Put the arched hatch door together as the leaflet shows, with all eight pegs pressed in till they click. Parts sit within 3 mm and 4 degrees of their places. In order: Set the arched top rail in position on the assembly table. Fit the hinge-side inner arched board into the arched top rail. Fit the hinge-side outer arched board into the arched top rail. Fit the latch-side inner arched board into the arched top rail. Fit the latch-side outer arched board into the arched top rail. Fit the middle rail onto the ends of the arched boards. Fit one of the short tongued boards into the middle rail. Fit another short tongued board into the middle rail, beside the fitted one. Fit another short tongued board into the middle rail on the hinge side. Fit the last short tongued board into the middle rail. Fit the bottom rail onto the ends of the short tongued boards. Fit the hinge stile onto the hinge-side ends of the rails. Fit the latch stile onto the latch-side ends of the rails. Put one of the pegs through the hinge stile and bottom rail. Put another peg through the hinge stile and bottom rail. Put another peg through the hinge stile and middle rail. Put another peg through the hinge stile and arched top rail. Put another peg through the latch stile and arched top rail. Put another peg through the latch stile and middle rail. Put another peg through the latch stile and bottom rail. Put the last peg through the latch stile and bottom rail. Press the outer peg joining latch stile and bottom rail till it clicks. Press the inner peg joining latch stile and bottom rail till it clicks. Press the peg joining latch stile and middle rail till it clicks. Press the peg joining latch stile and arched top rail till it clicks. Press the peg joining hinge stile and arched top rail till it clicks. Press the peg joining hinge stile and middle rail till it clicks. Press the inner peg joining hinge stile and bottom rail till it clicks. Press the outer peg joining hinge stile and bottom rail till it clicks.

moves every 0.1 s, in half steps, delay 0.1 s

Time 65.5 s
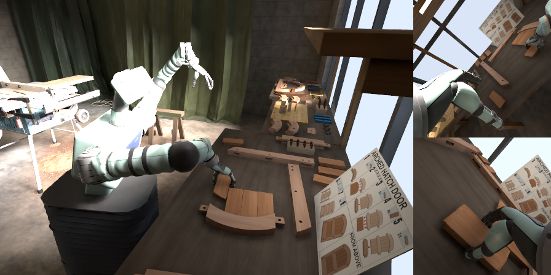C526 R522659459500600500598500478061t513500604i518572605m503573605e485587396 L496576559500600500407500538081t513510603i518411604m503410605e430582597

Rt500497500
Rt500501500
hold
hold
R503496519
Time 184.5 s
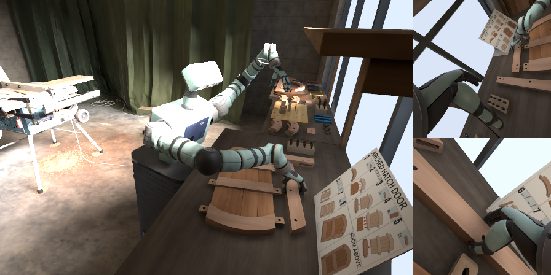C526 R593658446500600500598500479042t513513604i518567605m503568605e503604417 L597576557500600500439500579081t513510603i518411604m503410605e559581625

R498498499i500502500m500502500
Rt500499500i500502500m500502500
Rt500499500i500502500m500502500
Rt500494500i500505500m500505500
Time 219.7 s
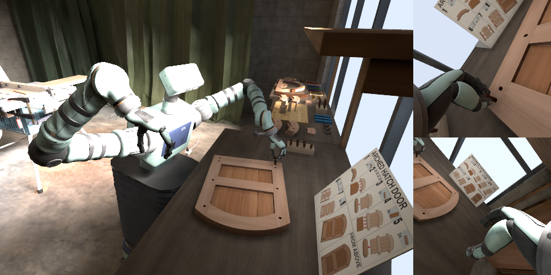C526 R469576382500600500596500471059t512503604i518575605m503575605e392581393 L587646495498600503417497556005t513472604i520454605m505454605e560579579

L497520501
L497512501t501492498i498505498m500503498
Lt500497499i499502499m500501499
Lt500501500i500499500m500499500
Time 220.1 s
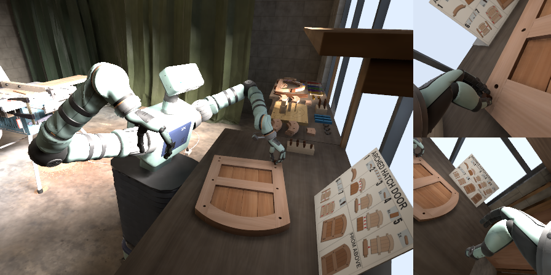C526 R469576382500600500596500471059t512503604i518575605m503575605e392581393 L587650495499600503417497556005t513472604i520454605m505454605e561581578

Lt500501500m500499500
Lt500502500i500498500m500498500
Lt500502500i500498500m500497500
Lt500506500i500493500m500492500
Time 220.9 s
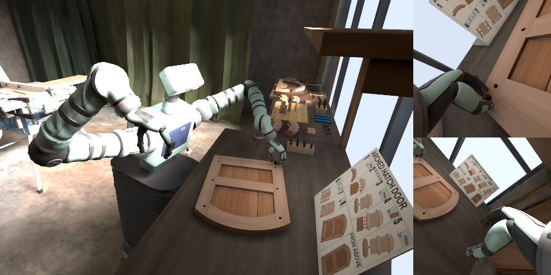C526 R469576382500600500596500471059t512503604i518575605m503575605e392581393 L587651495498600503417497556022t512479604i520444606m505444605e561581578

hold
hold
L503476503500498500500t500502500i500498500m500498500
L511452509500494500500
L536446529498482499500
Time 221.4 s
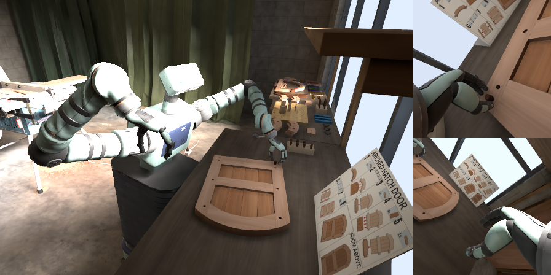C526 R469576382500600500596500471059t512503604i518575605m503575605e392581393 L588647495498600503417497555024t512479604i520442606m505442605e561581578

L564450549498468499500e486486518
L589464567498456499500
L602478575499448497500
L607492579501446498500
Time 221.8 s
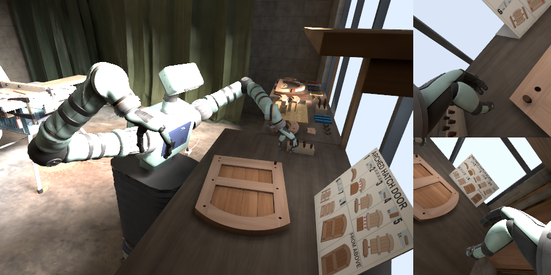C526 R469576382500600500596500471059t512503604i518575605m503575605e392581393 L604638507498600501405498531026t512480604i520441606m505441605e558578583

L609496580501446498500
L607498579501444498500
L607500579500444496500e519502462
L605504579500446496500
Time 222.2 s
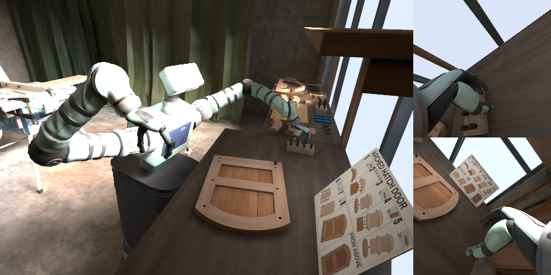C526 R469576382500600500596500471059t512503604i518575605m503575605e392581393 L628638523497600500401497490026t512480604i520441606m505441605e559580581

L599508574502450496500
L574510556502462496500
L546510535502476496500
L521504518502488496500
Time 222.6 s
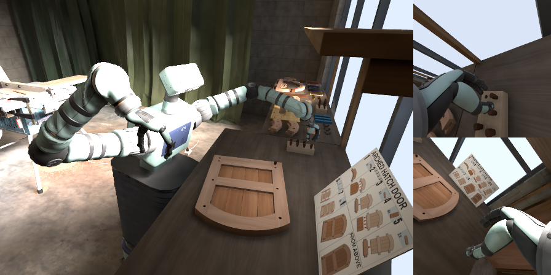C526 R469576382500600500596500471059t512503604i518575605m503575605e392581393 L647640537498600499409498459026t512480604i520441606m505441605e564583572

hold
hold
hold
hold
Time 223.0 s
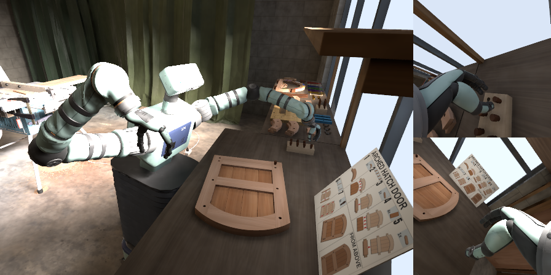C526 R469576382500600500596500471059t512503604i518575605m503575605e392581393 L648641538500600500410500456026t512480604i520441606m505441605e565584570

hold
hold
L498510499
L497524497501500498500
L497536497
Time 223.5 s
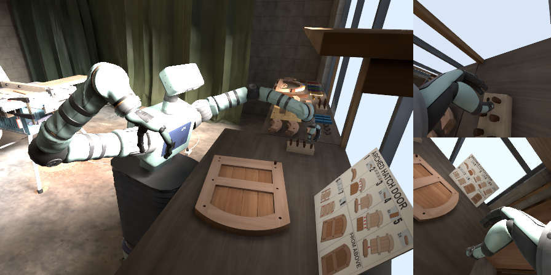C526 R469576382500600500596500471059t512503604i518575605m503575605e392581393 L648642538500600500410500456026t512480604i520441606m505441605e565584569

L498538499
L497524501
Lt500497500i500504500m500502500
Lt500495500i500506500m500504500
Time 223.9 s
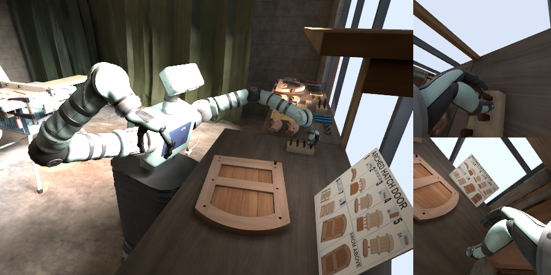C526 R469576382500600500596500471059t512503604i518575605m503575605e392581393 L648650537500600500410500456026t512480604i520441606m505441605e566587569

L497496501t500495500i500506500m500504500
Lt500496500i500506500m500504500
Lt500496500i500506500m500505500
Lt500496500i500506499
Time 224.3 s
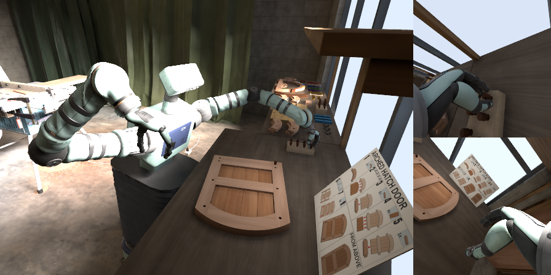C526 R469576382500600500596500471059t512503604i518575605m503575605e392581393 L648650537500600500410500456016t513475604i520448606m505445605e566587569

Lt500496500i500507499m501505500
Lt500496500i499506500m501505500
Lt500501500m500505500
Lt500496499i499501499m500501499
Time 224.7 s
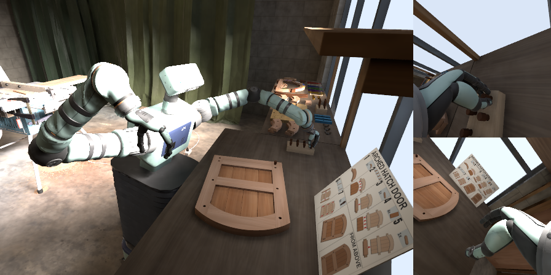C526 R469576382500600500596500471059t512503604i518575605m503575605e392581393 L648650537500600500410500456007t513472605i521455606m506450606e566587569

Lt501491497i499502498m499502498
Lt501487496i499503498m499503498
Li499504498
Li499505498m500506498
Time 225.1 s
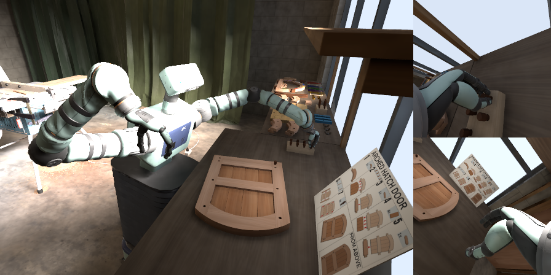C526 R469576382500600500596500471059t512503604i518575605m503575605e392581393 L648650537500600500410500456005t513470604i520455605m505451605e566587569

hold
Lm500506497
hold
hold
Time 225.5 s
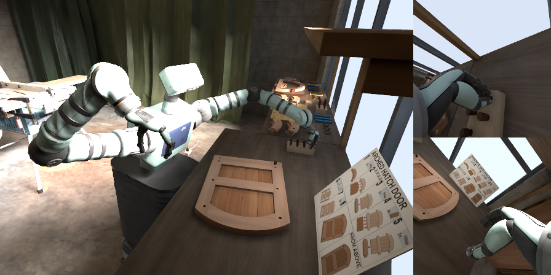C526 R469576382500600500596500471059t512503604i518575605m503575605e392581393 L648650537500600500410500456004t513470604i520455605m505451605e566587569

L499488502
L497474501
L497458501
L496446500500502500500
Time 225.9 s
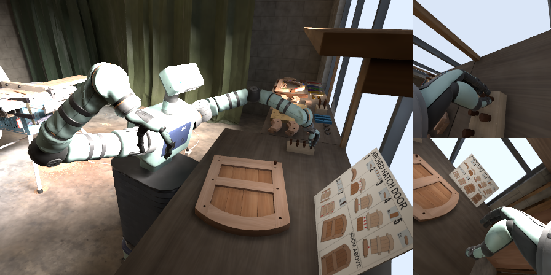C526 R469576382500600500596500471059t512503604i518575605m503575605e392581393 L648647537500600500410500456004t513470604i520456605m505451605e566586569

L486442492500506500500
L471440481500512500500e489474510
L444440458500526500500e481466522
L417442435500540500500
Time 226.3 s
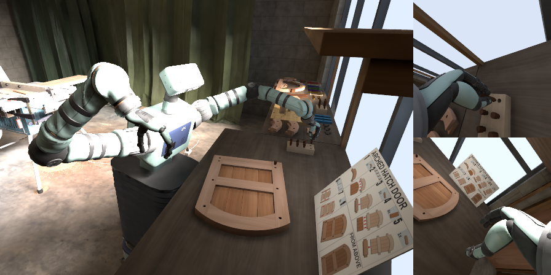C526 R469576382500600500596500471059t512503604i518575605m503575605e392581393 L646636535500600500408501461004t513470604i520456605m505451605e564581572

L398458423499548502500
L394480419499550502500
L394492417499550502500
L394498417499552502500
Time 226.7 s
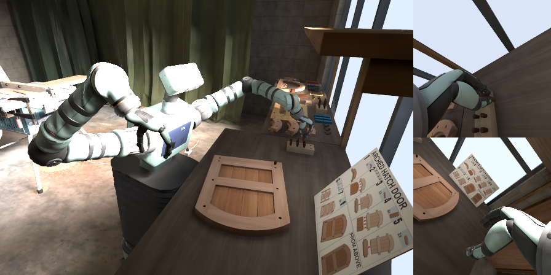C526 R468576382500600500596500471059t512503604i518575605m503575605e392581393 L625627519501600500400501493004t513470604i520456605m505451605e559577580

L393500416499552502500e497490497
L393506416499550502500e502488486
L396530418499550502500e510498476
L402554425498548504500t499491497e517506466
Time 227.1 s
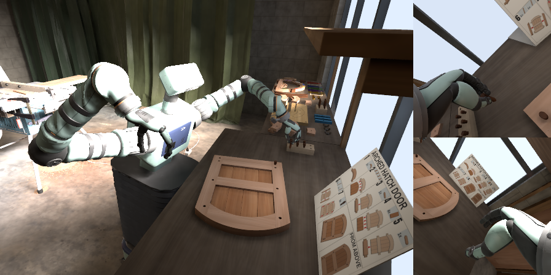C526 R469576382500600500596500471059t512503604i518575605m503575605e392581393 L602628501502600500405501531004t513470604i520456605m505451605e558575580

L426560444498536504500e519512467
L455550467499522502500
L478528486499510502500
hold
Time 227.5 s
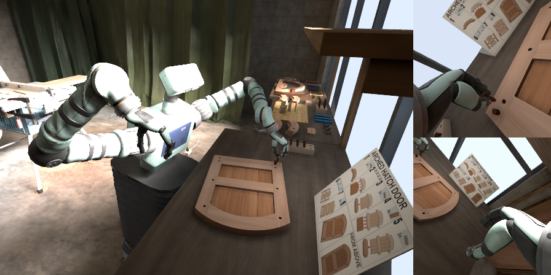C526 R469576382500600500596500471059t512503604i518575605m503575605e393581393 L586640488501600500417500556004t512470604i520456605m505450605e561577574

L497498501
hold
hold
hold
hold
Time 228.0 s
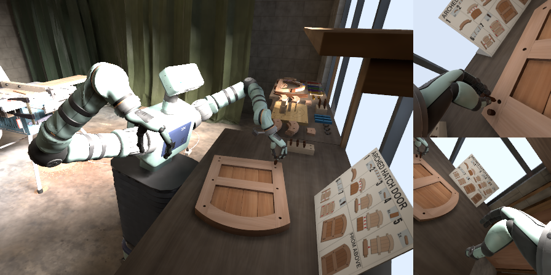C526 R469576382500600500596500471059t512503604i518575605m503575605e392581393 L586641488500600500417500556004t512470604i520456605m505450605e561577574

L499498502
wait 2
L497504503501500494500
L495510502502500490500
L494512499503500488500
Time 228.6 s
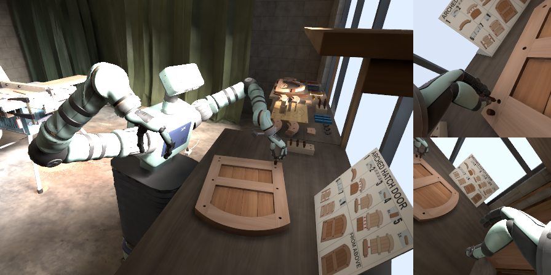C526 R469576382500600500596500471059t512503604i518575605m503575605e392581393 L585642488503600500417502556004t512470604i520456605m505450605e561577574

L494514499501500487500
L496514500500500491500
L497514501
L498520504
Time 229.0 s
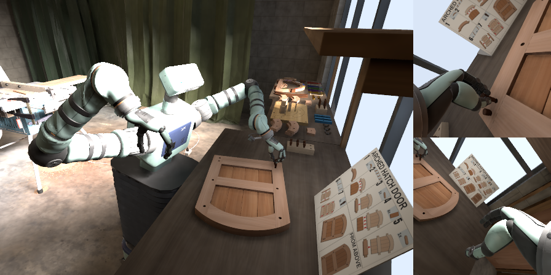C526 R469576382500600500596500471059t512503604i518575605m503575605e392581393 L585645488510599501418508556004t512470604i520456605m505450605e562578572

L498524504
L499520502
L499514502
hold
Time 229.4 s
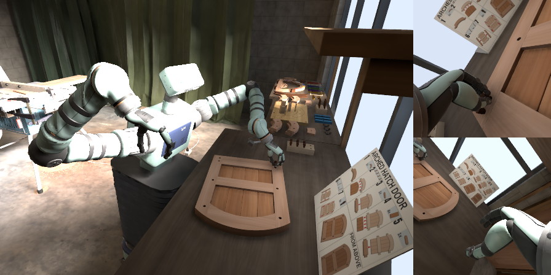C526 R469576382500600500596500471059t512503604i518575605m503575605e392581393 L585651488510599501418508556004t512470604i520456605m505450605e564580571

Lt500493498i499502499m500505498
Lt500498499i500501499m500502499
L499498502t500501500i500499500m500499500
Lt500501500i500499500m500499500
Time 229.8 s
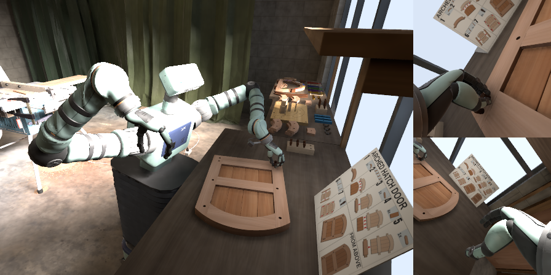C526 R469576382500600500596500471059t512503604i518575605m503575605e392581393 L585651488510599501418508556005t512471604i520456605m505450605e564581571

Lt500502500i500498500m500498500
Lt500502500i500497500m500498500
Lt500506500i501492500m500494500
Li500490500
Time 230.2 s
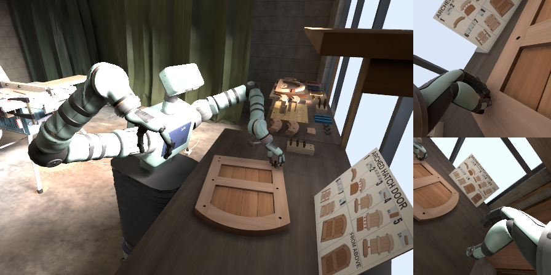C526 R469576382500600500596500471059t512503604i518575605m503575605e392581393 L585651488510599501418508556010t512473604i520453605m505447605e564581570

Li500492501m500497500
hold
Lt501501500
hold
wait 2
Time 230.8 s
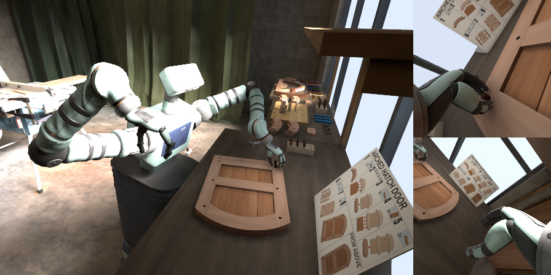C526 R469576382500600500596500471059t512503604i518575605m503575605e392581393 L585651488510599501418508556022t512478604i521444606m505443605e564581570

L500474504t500502501i499498500m500498500
L505452509500496500500
L526444531500486500500t500502500
L551446557499474502500
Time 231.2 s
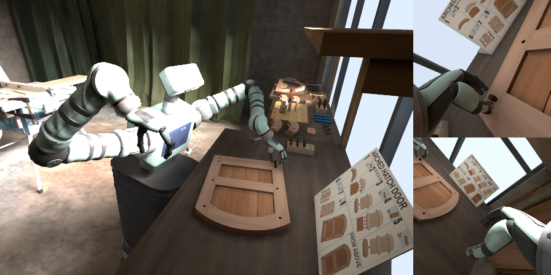C526 R469576382500600500596500471059t512503604i518575605m503575605e392581393 L586645489510599502416508554025t512479605i520442606m505441606e563579572

L572460579500462504500
L586476594498454504500e481498538
L590488598498452504500
L589494600498452504500
